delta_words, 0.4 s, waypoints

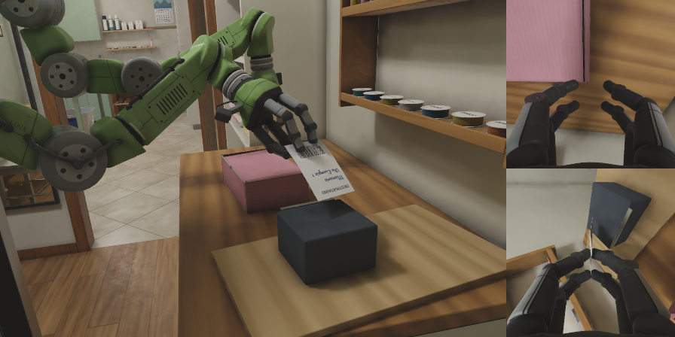R 75 170 617, 65 56 -51, -33 81 48, 0, tips 19 -5 147, 18 6 147, -18 6 146, -18 -6 145. L 30 217 993, 7 100 2, -29 0 96, 35, tips 19 26 146, 18 -26 146, -18 -25 146, -18 25 146. Base. Camera 1193, -2 32 95, 100 6 0

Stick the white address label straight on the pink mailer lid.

R left 10 up 12 away 93 tipnear 4 ccw 35 tipleft 3t500512494i500482491m500486493r500514493 L up 1 near 4 open 1t500500500i500500500m500500500r500500500 B500500500
